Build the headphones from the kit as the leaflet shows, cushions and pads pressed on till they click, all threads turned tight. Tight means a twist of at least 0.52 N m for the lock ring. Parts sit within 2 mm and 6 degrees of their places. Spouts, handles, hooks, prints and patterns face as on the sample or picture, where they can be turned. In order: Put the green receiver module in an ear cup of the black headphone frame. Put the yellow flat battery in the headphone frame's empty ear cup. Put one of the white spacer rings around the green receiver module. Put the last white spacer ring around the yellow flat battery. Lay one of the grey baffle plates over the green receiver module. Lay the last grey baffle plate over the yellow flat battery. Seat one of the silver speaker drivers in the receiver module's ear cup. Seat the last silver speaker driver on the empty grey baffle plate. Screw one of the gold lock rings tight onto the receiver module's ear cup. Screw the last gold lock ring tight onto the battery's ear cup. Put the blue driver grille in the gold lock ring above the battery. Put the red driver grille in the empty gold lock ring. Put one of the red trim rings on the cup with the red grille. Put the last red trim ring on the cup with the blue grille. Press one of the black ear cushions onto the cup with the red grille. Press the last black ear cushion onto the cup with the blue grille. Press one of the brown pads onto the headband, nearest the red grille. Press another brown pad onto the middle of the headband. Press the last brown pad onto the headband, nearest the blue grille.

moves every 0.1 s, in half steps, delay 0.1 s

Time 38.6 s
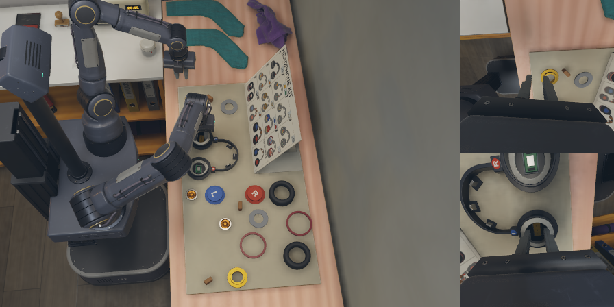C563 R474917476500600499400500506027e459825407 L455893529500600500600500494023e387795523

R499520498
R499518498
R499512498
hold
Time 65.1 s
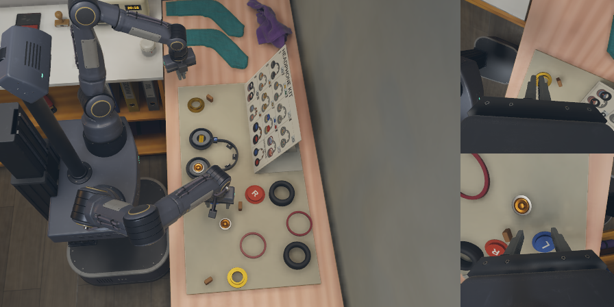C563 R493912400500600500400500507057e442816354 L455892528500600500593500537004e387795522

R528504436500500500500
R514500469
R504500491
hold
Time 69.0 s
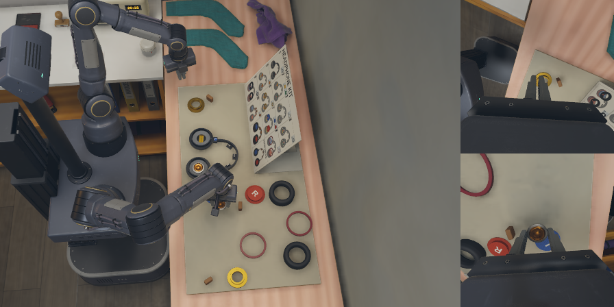C563 R491911414500600499400500507043e447816362 L455892528500600500593500537004e387795522

R463488620e531508566
R464488616
R465490618
R463490619
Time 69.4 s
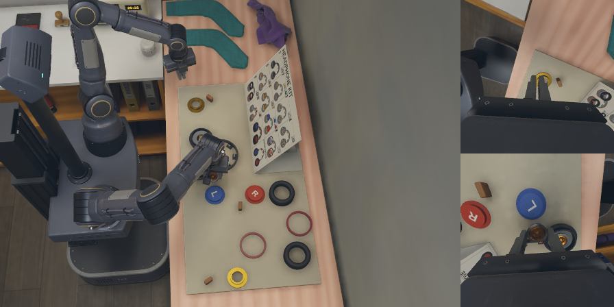C563 R484909439500600499400500507043e453817378 L455892528500600500593500537004e387795522

R463490619
R464490616
R467490605
R470494594e508520573
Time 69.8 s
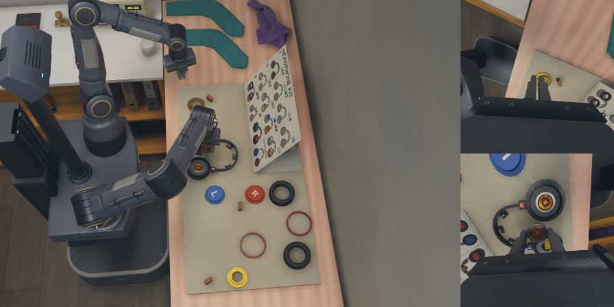C563 R477907464500600499400500507043e456820397 L455892528500600500593500537004e387795522

R481510564
R490524530502500499500
R496518509
hold
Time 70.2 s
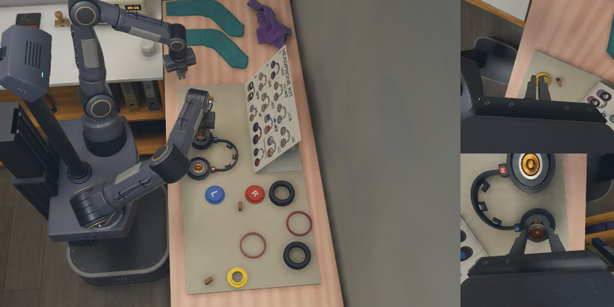C563 R473910476500600500400500507043e457823405 L455893528500600500593500537004e387795522

hold
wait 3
R499498496
R498498494
R499498496
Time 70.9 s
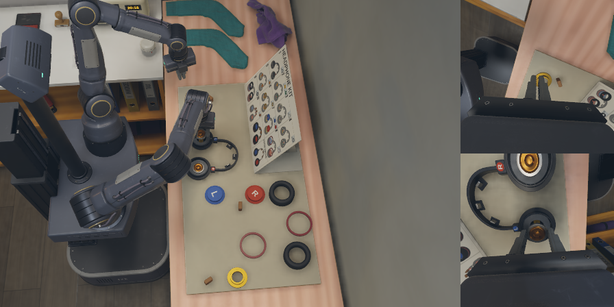C563 R473910476501600500400501507043e457823405 L455893528500600500593500537004e387795522

hold
hold
R499508498
R499518496498500499500
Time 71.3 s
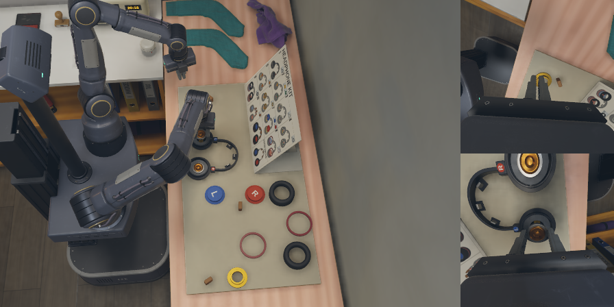C563 R474911476501600500400501507043e458823405 L455893528500600500593500537004e387795522

R499522496496500499500
R498522499
R498522499
R499518498
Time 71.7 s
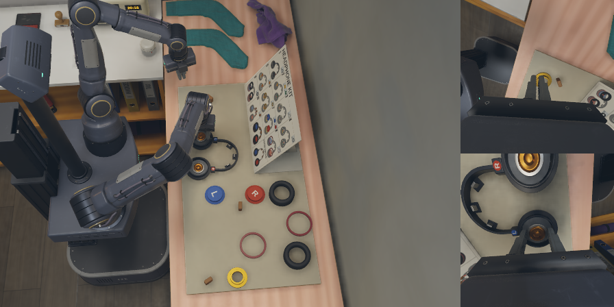C563 R473916476501600498400501507043e459825407 L455893528500600500593500537004e387795522

R499510498
hold
hold
R498500499500500500510
R498500499500500500503
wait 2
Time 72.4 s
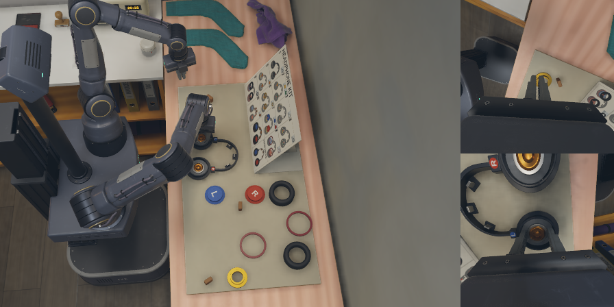C563 R474917476501600498400501507043e459826407 L455893528500600500593500537004e387795522

hold
hold
hold
R499494498
R499488498
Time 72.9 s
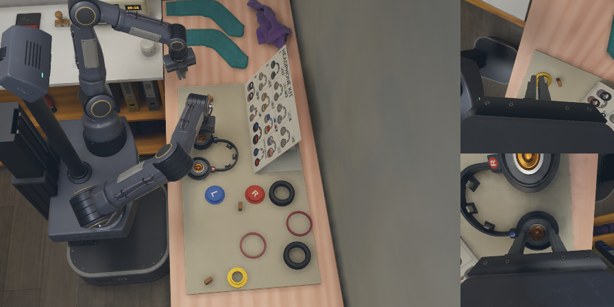C563 R474918476501600498400501507046e459826407 L455893528500600500593500537004e387795522

R499480498
R499474496 L500498494499500498540
R500468494 L508504477494504500540
R501466483500500500517 L516512454485512500540
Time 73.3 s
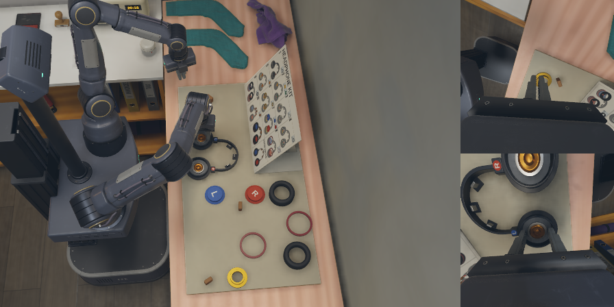C563 R474913476501600498400501507046e458824406 L455893528500600499593500537004e388795523

R510476456 L530522423477520498540
R518490424 L538528400468526499540
R526500399e499486417 L543532386465530495540
R530502384e494486406 L546534383463530494540
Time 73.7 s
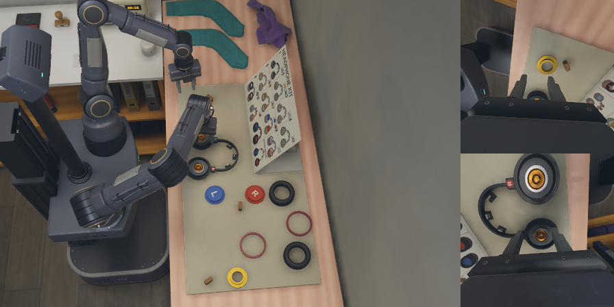C563 R476910465501600498400501507063e456820394 L462898511499598481598506521057e399798526

R530502377e486486404 L546532383462530492527
R530502379 L542528392464528489500
R530502379 L534520414470520490500
R530500379500500500500 L524514439479514493500
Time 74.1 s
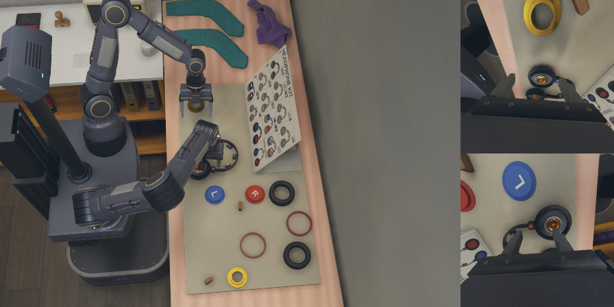C563 R483910439501600498400501507063e452816374 L471905487497590456600503499091e414806531

R528500380 L512506468488508495500
R530502377 L503502489
R529502382500500500500e471502433
R531502381
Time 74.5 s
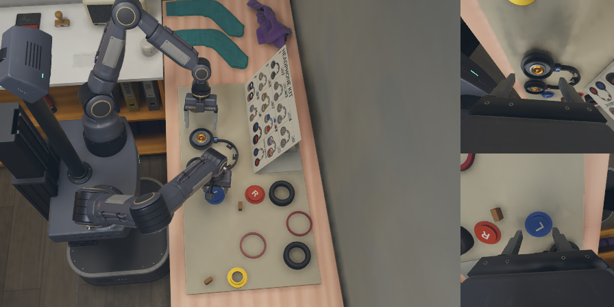C563 R489911413501600499400501507063e444815359 L474906481497586450600500494091e417808533

R532504379500500500500
R530502379
R530502379500500500500
R531502381
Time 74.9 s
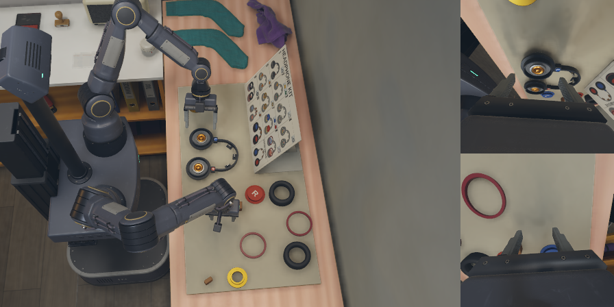C563 R496912388500600499400500507063e438816348 L474906481497586450600500494091e417808533

R532502379500500500500
R530502379e489524460
R528502384
R527502389
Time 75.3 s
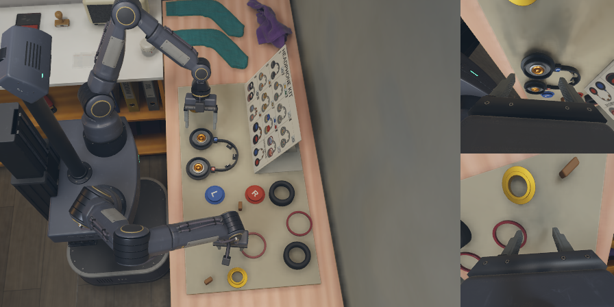C563 R503912362500600500400500507063e435820340 L474906481497586450600500494091e417808533

R521502413500500500500
R516500439
R507500467
hold
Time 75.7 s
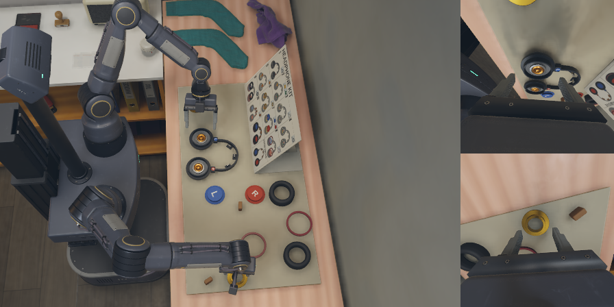C563 R507913345500600500400500507063e435824337 L474906481497587450600500494091e417808533

hold
hold
hold
hold
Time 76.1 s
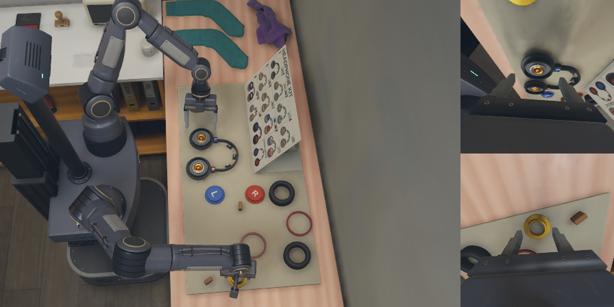C563 R507913345500600500400500507063e435824337 L474906481497587450600500494091e417808533

R499496504 L499498502
hold
hold
hold
R499516502 L498512492
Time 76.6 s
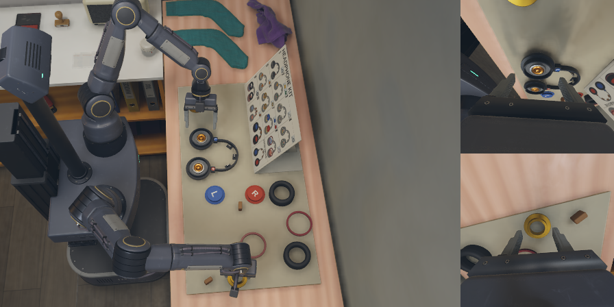C563 R507913345500600500400500507063e435824337 L474906481497586450600500494091e417808533

R499532502 L498526486
R499536502 L498536480
R498528501 L498536478
R496516501 L497532480
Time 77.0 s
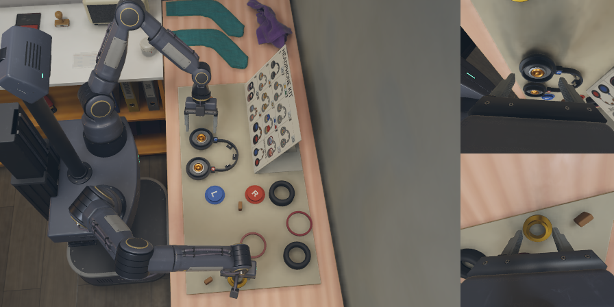C563 R507919346500600500400500507063e437826336 L474912478497586450600500494091e422811533

R496508501 L498528484
R498502501 L497516490
hold
hold
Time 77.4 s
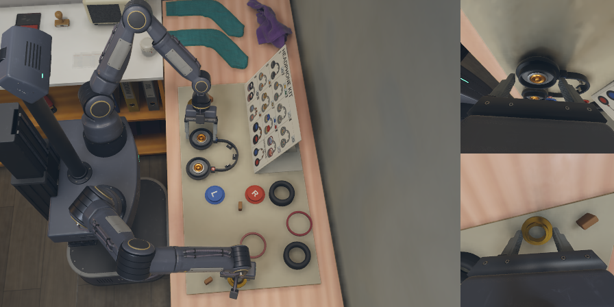C563 R507921346500600500400500507063e437827336 L474917475497586450600500494091e425813533

R498498501500500500476 L499498502500500500476
hold
hold
hold
hold
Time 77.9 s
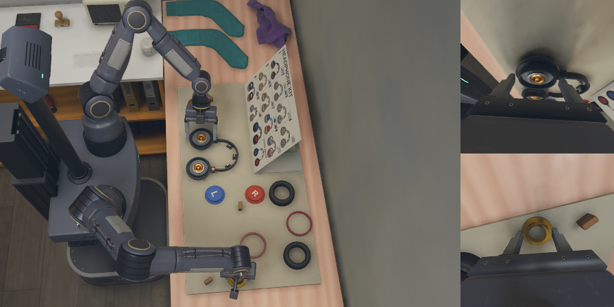C563 R507921346500600500400500507048e437827336 L474917475497587450600500494080e425813533

hold
hold
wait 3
R494490514499490498500
R486482533499476498500
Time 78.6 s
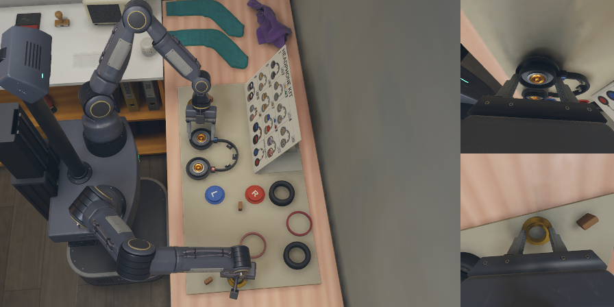C563 R507920346500600500400500504047e437826336 L474917475497587450600500494076e424813533

R477480565499456498500e489484505
R467482590499438498500
R459484607499426496500
R457482614499420496500
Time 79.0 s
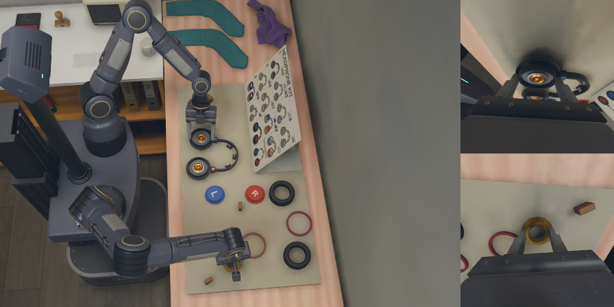C563 R501917364503600500407502463047e435822339 L474917475497587450600500494076e425813533

R455484614497420497500
R457484614497422497500
R456484618497420497500e518496520
R459482613497420497500
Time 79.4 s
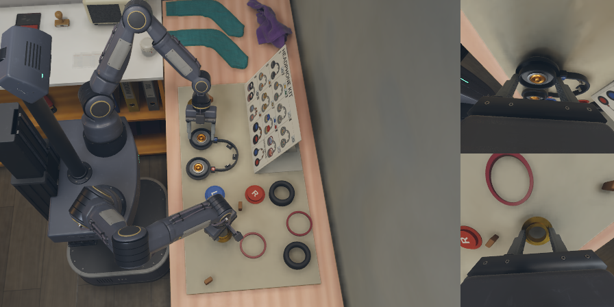C563 R492914388505600499443502418047e436819343 L474917475497587450600500494076e425813533

R458482616495418497500
R456484616495420497500
R457484614495420497500
R457484614493420496500
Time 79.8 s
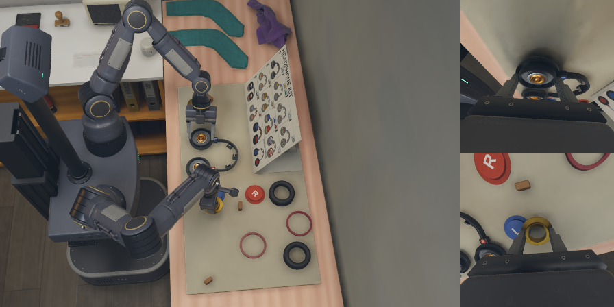C563 R484910413508600499500499400047e444819351 L474917475497587450600500494076e425813533

R457484614493422496500e549518557
R457484612493422498500e551522563
R462486600493428498500e546520566
R467490588493438498500
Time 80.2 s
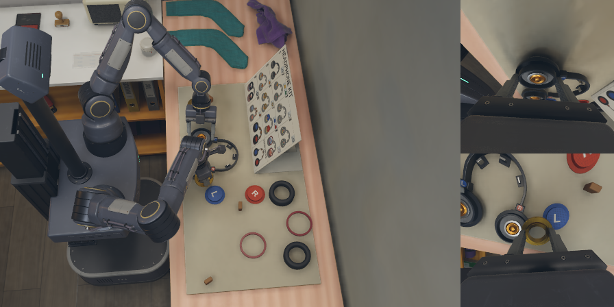C563 R476907436511599499554493416047e454822365 L474917475497587450600500494076e425813533

R478506560495458497500
R486520533498478499500
R494518510500492500500
R496506501
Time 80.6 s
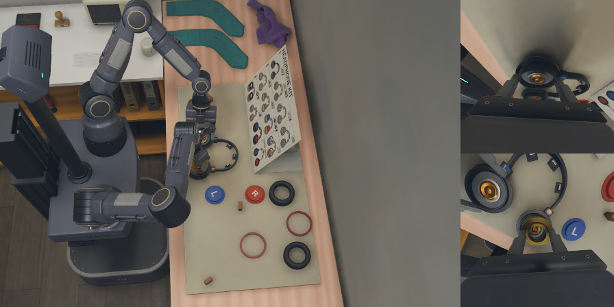C563 R473910445512599498570490430047e459825373 L474917475497587450600500494076e425813533

hold
hold
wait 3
R499500496
hold
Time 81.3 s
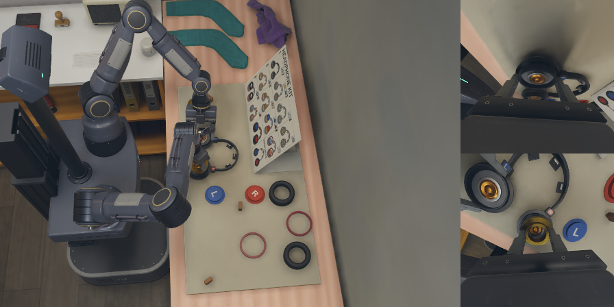C563 R472910445512599499570491429047e458825372 L474917476497587450600500494076e424813533

hold
hold
R498506501501500498500 L498498499500500500500
R497512503503498497500
R497512503503498497500
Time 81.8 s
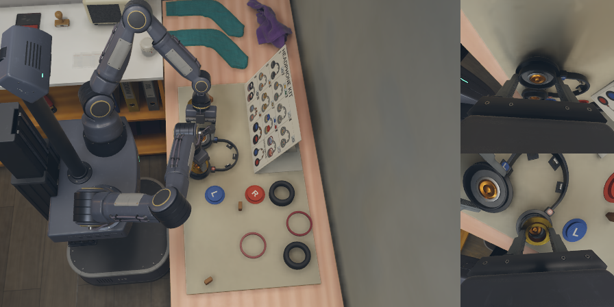C563 R472911445513599499570490429047e459826372 L474917476497587450600500494076e424813533

R498508501
R493504498
R489500499
R492500500501500504500
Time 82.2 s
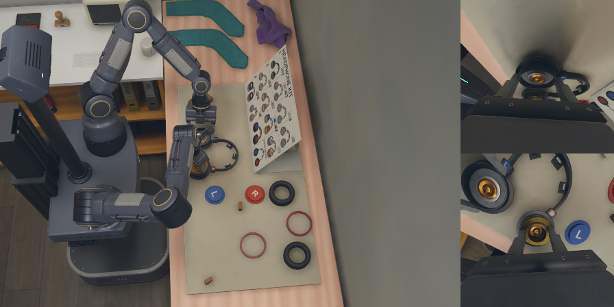C563 R472913445514599501571491430047e459826372 L474917476497587450600500494076e424813533

R496500499500500508500
R499502498501502512500
R500502500502500514500
R500502500501500512500
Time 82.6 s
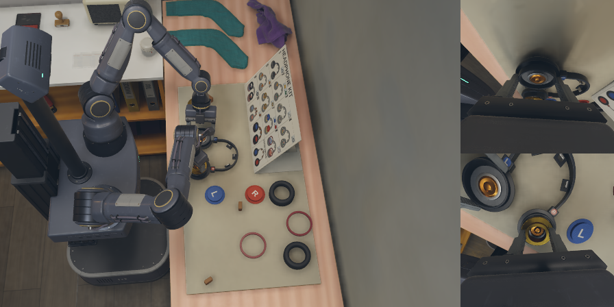C563 R471913445507600501571496429047e460828371 L474917476497587450600500494076e424813532

R500502500500500508500
hold
R499502498
R499502498
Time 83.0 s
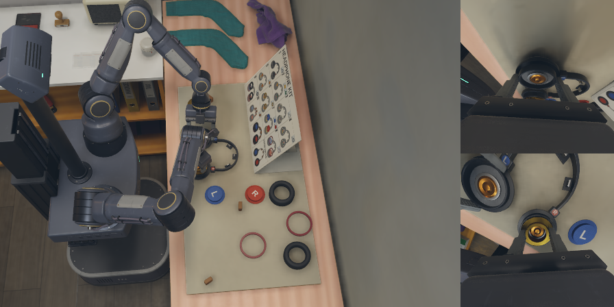C563 R472914445502600502571500430047e461830371 L474917476497587450600500494076e424813532

hold
hold
R499500498500516500500
R499500498500538500500
R499502498500570500500e494488510
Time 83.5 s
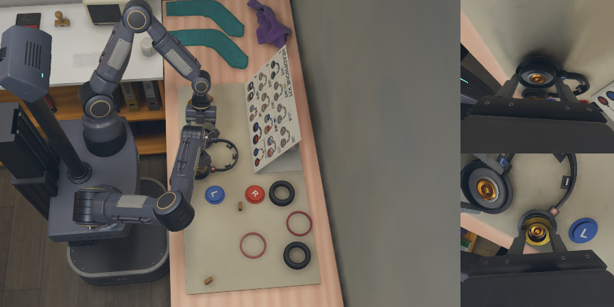C563 R472914445502600501561500421047e460829372 L474917476497587450600500494076e425813532

R499502498500598500500
R499502496500612500500
R497502497500612500500
R497502497500612500500e486478518
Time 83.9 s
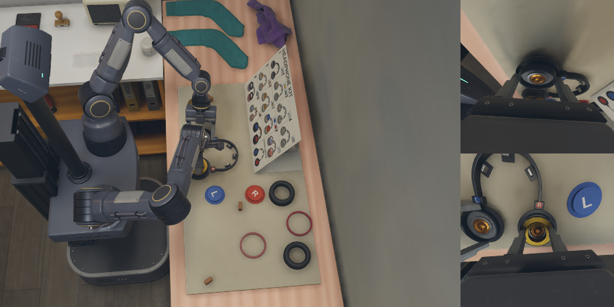C563 R472914445503600500490500401047e457823375 L474917476497587450600500494076e425813532

R497500497500614500500
R497500497500614500500
R497500497502614499500
R495500497502614499500
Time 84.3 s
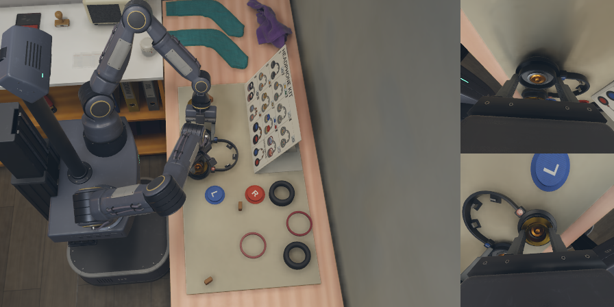C563 R472914445501600498420500440047e454818380 L474917475497587450600500494076e424813532

R496500499502614499500
R496500499502616499500e486482518
R496500499502614499500
R498500499502616499500
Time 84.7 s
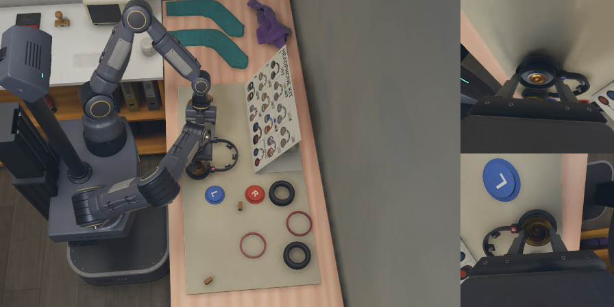C563 R471914445500600498402500520047e450813384 L474917475497587450600500493076e425813532

R498500499500614500500
R496500501500614500500
R496500501500614500500
R498500501500614500500
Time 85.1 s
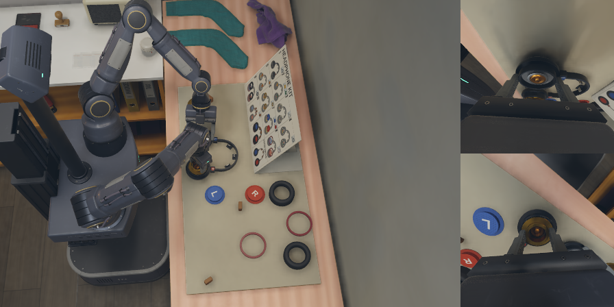C563 R471914445498600499449500586047e446809389 L474917475497587450600500493076e425813532

R498500501500614500500e483486519
R498500501500614500500
R498500501500614500500
R500500500500614500500
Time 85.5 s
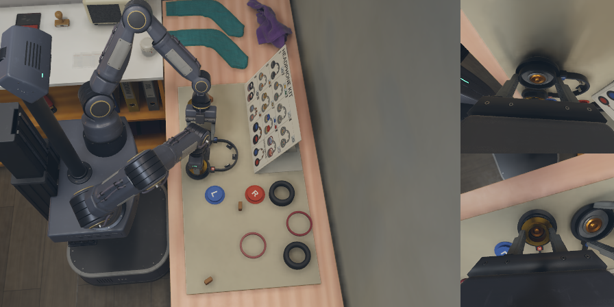C563 R471914445498600501529500596047e441805393 L474917476497587450600500493076e425813532

R501500502500614500500
R500500500500614500500
R500500500500608500500
R500500500500584500500e487494520
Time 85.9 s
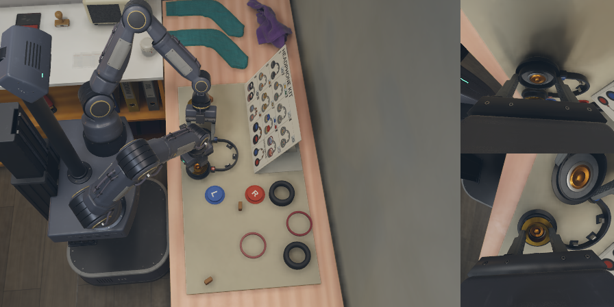C563 R472914445499600502590500544047e436802399 L474917476497587450600500494076e425813532

R500500500500556500500
R500500500500526500500
hold
hold
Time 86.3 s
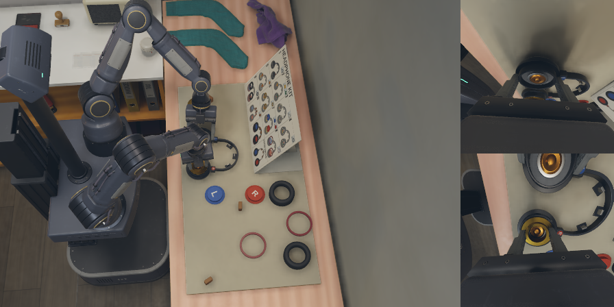C563 R472914446500600502598500519047e435801401 L474917476497587450600500494076e425813532

R498500501500500500510
hold
R498500501500498500500
hold
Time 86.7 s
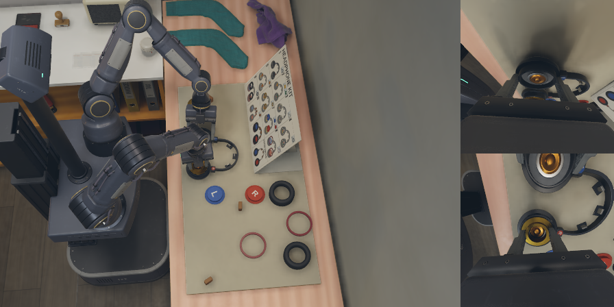C563 R472914446500600502598500519057e435801401 L474917476497587450600500494076e425813532

R498500499500496500500
R497498497500484500500
R497498497500470500500
R497498497500462500500
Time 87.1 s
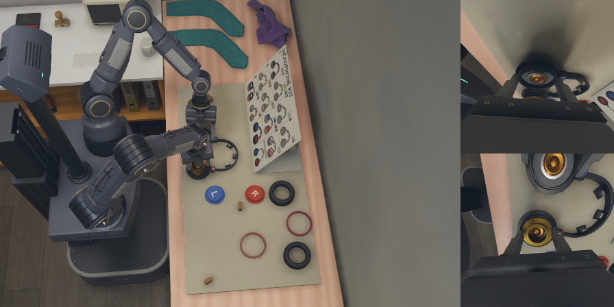C563 R472914446499600502595500530057e435802400 L474917476497587450600500494076e425813532

R498498499500454500500
R498498499500428500500
R498500499500402500500
R498500499500390500500
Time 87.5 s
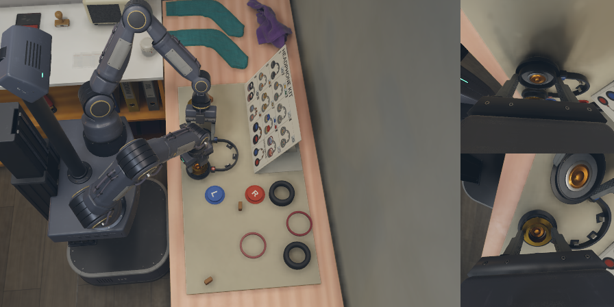C563 R471914446498600501568500574057e439803397 L474917476497587450600500494076e425813532

R499498498500388500500e527518472
R499498498500388500500
R499500496500386500500
R498500499500384500500
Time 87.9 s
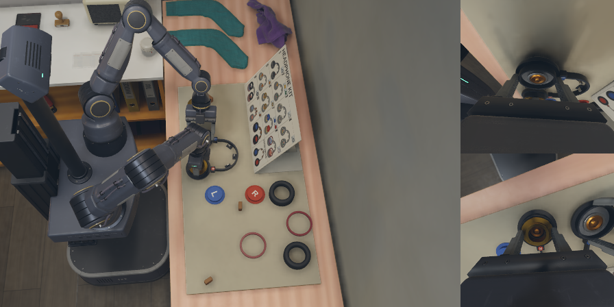C563 R471914445498600500491500600057e444807391 L474917476497587450600500494076e424813532

R498498499500386500500
R498498499500388500500e524522475
R499500498500388500500
R499500498500386500500
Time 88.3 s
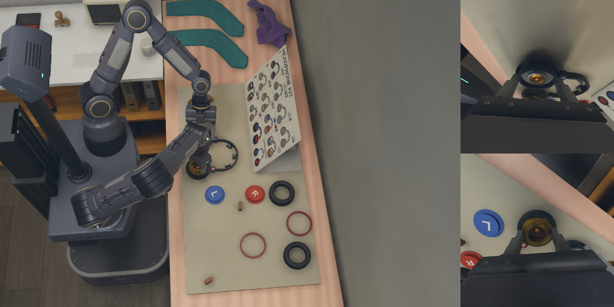C563 R471914445499600498420500560057e448811386 L474917476497587450600500494076e424813532

R500498500500388500500
R498498499500384500500
R498500499500384500500
R498500499500386500500e523526477
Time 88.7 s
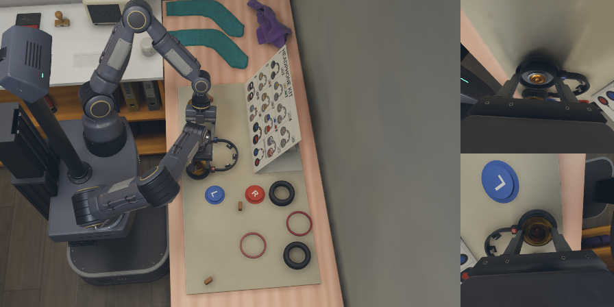C563 R472914445500600498402500481057e452815382 L474917476497587450600500494076e424813532

R499500498500386500500
R499498498500384500500
R498500501500386500500
R498500501500388500500
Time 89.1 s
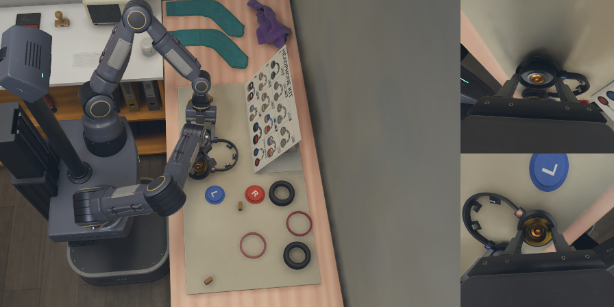C563 R472914445502600499448500415057e456820378 L474917476497587450600500494076e424813532

R498500499500386500500e521532478
R498498499500384500500
R498498501500390500500
R500498500500416500500
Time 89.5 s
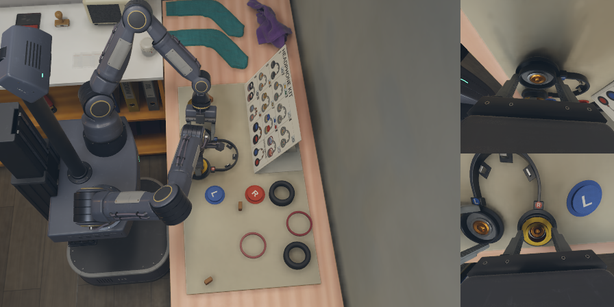C563 R472914445502600500529500404057e460826373 L474917476497587450600500494076e425813532

R498500499500448500497
R498500499502472499496
hold
R500498500
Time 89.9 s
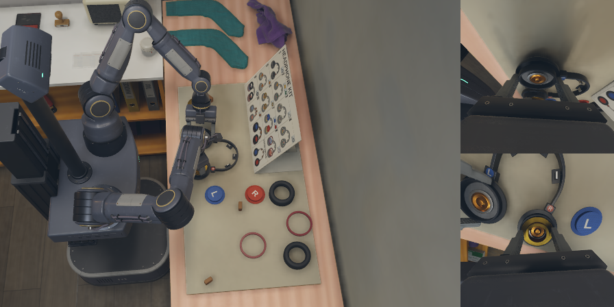C563 R472914445502600501552500414057e460828372 L474917476497587450600500494076e425813532

hold
R498498499500500500497
hold
R498498499500500500497
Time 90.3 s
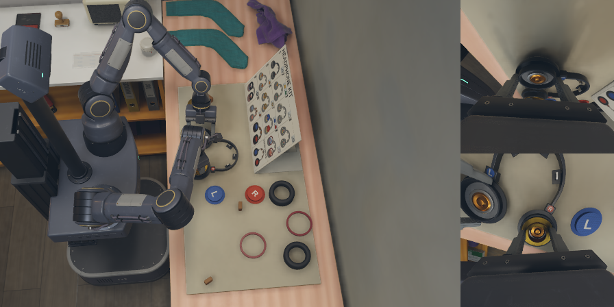C563 R472914445502600501552500414050e460828372 L474917476497587450600500494076e425813532

hold
R498500501500502500497
hold
R498500501500500500500
